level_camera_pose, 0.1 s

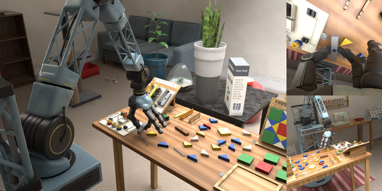R -21 697 1169, 5 100 -2, 94 -5 -35, 16, tips 0 -21 176, 30 106 171, 0 18 178, -30 106 171. Base. Camera 754, -1 41 91, 100 2 0
R495674542505600498594495465016t500500500i500500500m500500500r500500500 B500500500

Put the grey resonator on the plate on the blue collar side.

R488675551504600497580495440001t500505499m500493498
